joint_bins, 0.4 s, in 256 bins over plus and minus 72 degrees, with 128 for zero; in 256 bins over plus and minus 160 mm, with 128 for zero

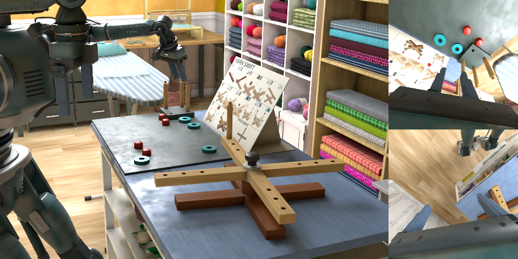R joints -8 126 28 110 -50 93 -147, 353 -326 360, 0 0 -100, 0 100 0, 110. L joints 97 98 -89 100 -106 84 -127, 375 602 196, 24 27 -93, -77 64 -1, 35. Torso joints 400. Base. Camera 744 -1241 634, -16 93 -33, 99 17 0

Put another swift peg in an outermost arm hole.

128 128 128 128 128 128 128 255 136 143 120 114 128 117 99 81 129 128 128 128
